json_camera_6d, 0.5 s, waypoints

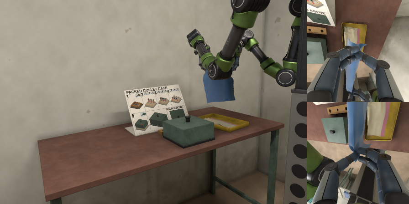R 463 -199 1358, -25 97 0, 79 20 58, 0, tips 0 -7 143, 12 8 145, -12 7 144. L 359 -226 1521, 19 94 28, 82 -31 48, 0, tips 0 2 141, 12 -4 144, -12 -3 144. Base. Camera 474, -4 -98 -20
{"right": {"position": [0.463, -0.199, 1.358], "rotation": [-0.559, -0.145, 0.816, 0.792, 0.200, 0.577], "gripper": 0.000, "thumb": [0.000, -0.007, 0.143], "index": [0.012, 0.008, 0.145], "middle": [-0.012, 0.007, 0.144]}, "left": {"position": [0.359, -0.226, 1.521], "rotation": [-0.538, -0.142, 0.831, 0.822, -0.309, 0.479], "gripper": 0.000, "thumb": [0.000, 0.002, 0.141], "index": [0.012, -0.004, 0.144], "middle": [-0.012, -0.003, 0.144]}, "base": [0.000, 0.000, 0.000]}

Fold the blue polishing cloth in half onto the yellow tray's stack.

{"right": {"position": [0.464, -0.199, 1.357], "rotation": [-0.559, -0.145, 0.816, 0.791, 0.201, 0.578], "gripper": 0.000, "thumb": [0.000, 0.005, 0.137], "index": [0.012, -0.002, 0.140], "middle": [-0.012, -0.003, 0.140]}, "left": {"position": [0.361, -0.227, 1.522], "rotation": [-0.537, -0.143, 0.831, 0.822, -0.308, 0.479], "gripper": 0.000, "thumb": [0.000, -0.007, 0.136], "index": [0.012, 0.004, 0.140], "middle": [-0.012, 0.004, 0.140]}, "base": [0.000, 0.000, 0.000]}
